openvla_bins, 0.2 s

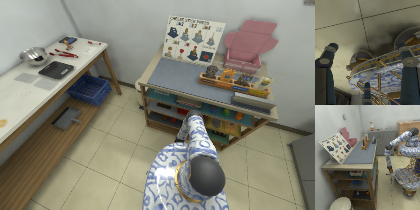R 137 463 1109, -16 78 61, 50 60 -63, 142, tips 0 -82 147, 71 41 147, -71 41 147. Base. Camera 1437, 0 -58 -82

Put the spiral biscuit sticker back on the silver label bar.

127 131 131 128 128 128 255 128 128 128 128 128 128 128 128 128 128 128 128
